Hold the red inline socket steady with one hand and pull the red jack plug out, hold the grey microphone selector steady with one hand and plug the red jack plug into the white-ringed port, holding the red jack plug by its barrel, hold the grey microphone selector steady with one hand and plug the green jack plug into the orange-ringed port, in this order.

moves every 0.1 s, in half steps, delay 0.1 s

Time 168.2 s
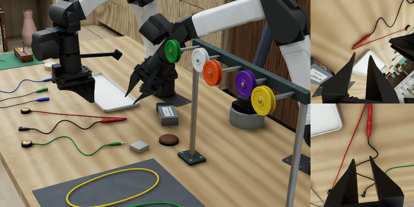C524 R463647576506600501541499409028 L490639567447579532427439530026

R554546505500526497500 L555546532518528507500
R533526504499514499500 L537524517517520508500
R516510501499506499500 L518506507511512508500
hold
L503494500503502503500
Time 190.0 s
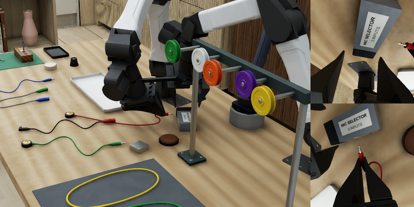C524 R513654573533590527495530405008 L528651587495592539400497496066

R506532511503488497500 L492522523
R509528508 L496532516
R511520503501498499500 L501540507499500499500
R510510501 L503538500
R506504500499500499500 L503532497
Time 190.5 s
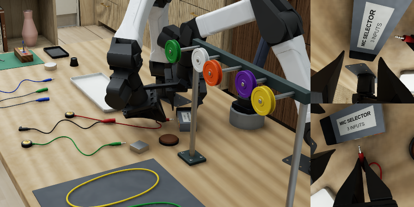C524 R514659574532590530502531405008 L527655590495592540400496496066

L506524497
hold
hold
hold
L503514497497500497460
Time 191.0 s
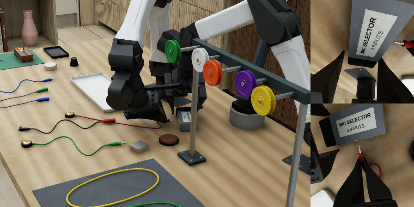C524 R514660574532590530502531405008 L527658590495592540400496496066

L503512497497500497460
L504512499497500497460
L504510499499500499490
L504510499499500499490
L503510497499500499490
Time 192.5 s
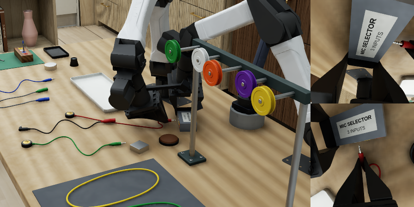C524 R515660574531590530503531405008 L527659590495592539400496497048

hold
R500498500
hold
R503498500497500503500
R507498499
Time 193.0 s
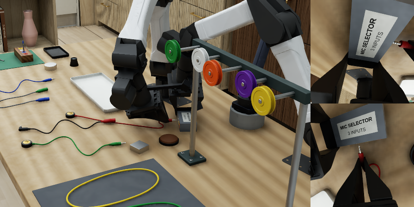C524 R516660574530590530503531405008 L527659590495592539400496497048

R510496499
R510496499
R516494501500502494500
R521490504501502490500
R523488506
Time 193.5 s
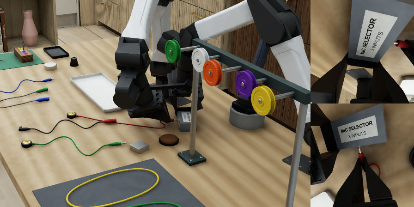C524 R517660574529591530503530405008 L527659590495592539400496497048

hold
hold
hold
R540480508510502482500 L493566462479500499500
R561470513517504472500 L449560466480502517500
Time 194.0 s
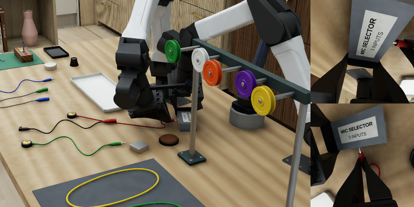C524 R517660574530591530503530405008 L527659590495592539400496496048

R585456514522508460500 L409550469483502534500
R605442517525512449500 L373538469485502550500
R617432521527516439500 L347530469485502561500
R626426524525520432500 L330522469486502568500
R629426521524516433500 L329520471485502569500
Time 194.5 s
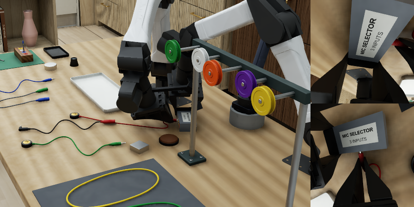C524 R520659575531588535505536407008 L525659589493592538400494496048

R629426518522512438500 L329520471
R627426519521518442500
R615428521520526446500 L337522471486502565500
R591444517515522453500 L380536471485504547500
R561464510510512465500 L432550472483504526500
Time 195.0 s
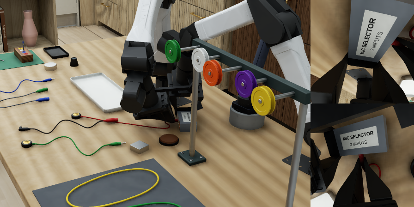C524 R521659575529589536505536407008 L525659589493592538400495495048

R528480503503508480500 L489560469482502501500
R499494499499506496500 L534566466479502482500
R494498497497506500500 L544566465477500477500
hold
hold
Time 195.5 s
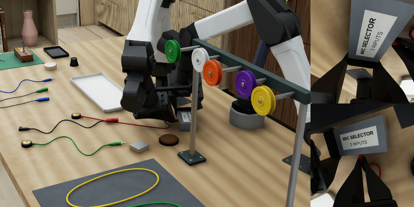C524 R520660574528589535503535407008 L527659590495592539400496496048

R499498499499504499513
R497498500497502500500
R496494499
R493488496497500500500
R486478492496498501500
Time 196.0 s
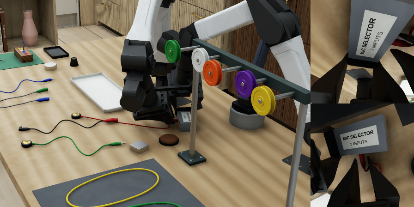C524 R519659575528590534503535406021 L527659590495592539400496497048

R474470483493498499500
R455468472486496494500
R435472461477494492500
R415484449467492490500
R399494440462490490500
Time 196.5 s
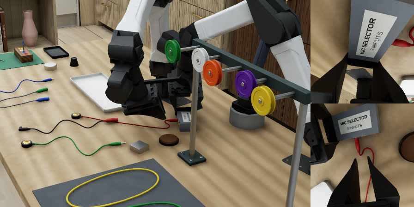C524 R511654570530592527506526404021 L527659590495592539400496497048

R397502428459488493500
R399504417456486496500
R412510410458488497500
R426512410460488497500
R446514427469490497500
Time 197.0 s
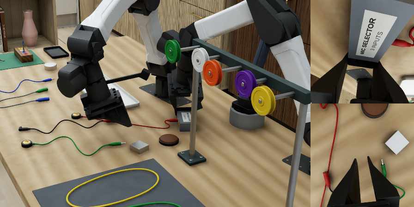C524 R488654552533594498517492402021 L527659590495592539400496497048

R467512448480492497500
R483510469489496497500
hold
hold
hold
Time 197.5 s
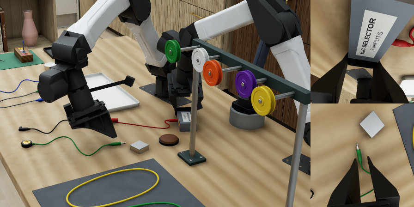C524 R480655541534593485522476405021 L527659590495592539400496497048

R501512499508502503497
R506520500520502506500
R504528501525504508500
R506532503521502507500
R507530504516500504500
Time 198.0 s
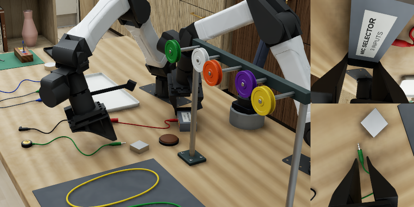C524 R481658541531595493521486403018 L527659590495592539400496497048

R506524506508500500500
R503518503
R503516503
hold
R503514503
hold
hold
R503516503
hold
R501518504
hold
R504518504504500499500
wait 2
R501518504504502499482
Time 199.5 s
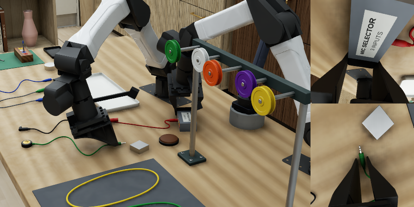C524 R482662542529596498521492403018 L527659590495592539400496497048

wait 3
R503520503504500499500
hold
hold
R499496501501500501500
R500474503499502501500
R509458514501502501500
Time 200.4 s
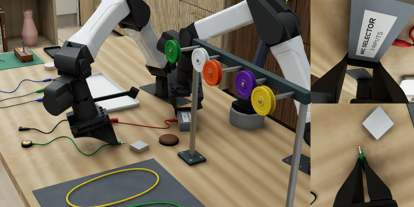C524 R482661542530595499520493402008 L527659590495592539400496497048

R521450530503504503500
R536448552506510503500
R555458566508512503500
R578474569511514503500
R595490566513514504500
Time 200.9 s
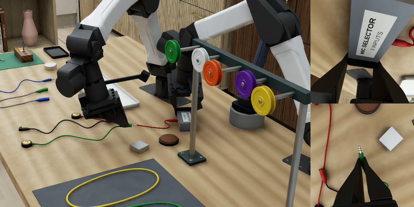C524 R490652553529596502514498401008 L527659590495592539400496497048

R602504559514514503500
R596510551513514501500
R574512537508510503500
R551508522504506501500
R527502510501504501500
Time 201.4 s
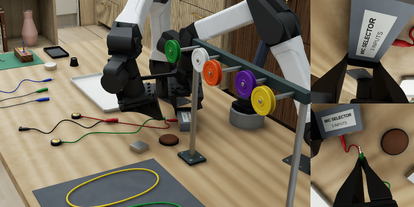C524 R512654564529595509504509400008 L527659590495592539400496497048

hold
hold
R503498500
R503500500
R506510500499500499500 L539566460
R510522499
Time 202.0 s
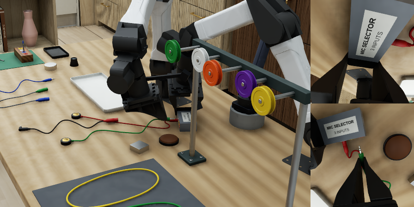C524 R514654565528595510503509400008 L527659590495592539400496497048

R513526499
R511526500
R510518501501500499500
R510510499500500497500
R508504500
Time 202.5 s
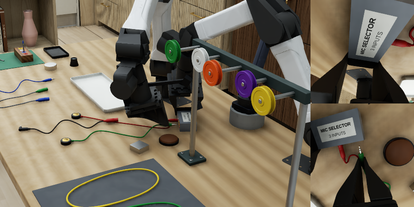C524 R516658565528596508503508400008 L527659590495592539400496497048

hold
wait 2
R506506503
R507510504504502499500
R508510503
R508508503
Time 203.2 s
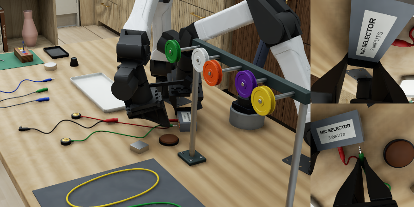C524 R516659565529595509503508400008 L527659590495592539400496497048

hold
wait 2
R504500501501500499500
R507496501499500499500
R508496500
R511496500
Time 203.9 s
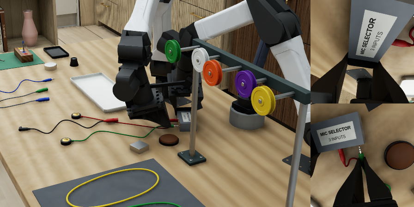C524 R517659565529595509503509400008 L527659590495592539400496497048

R520494503500500494500
R525490508501500490500
R523490508501500490500
R521490507
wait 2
R541484513510498482500 L494564463480504500500
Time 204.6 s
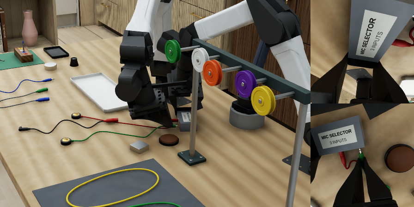C524 R518659565529595509503509400008 L527659590495592539400497496048

R565474520520498472500 L452558466482508518500
R591460525527498459500 L414548473485514535500
R612444532528500446500 L378536475486516551500
R625434536527504436500 L356526478486516562500
R632426538528508429500 L337520479486518571500
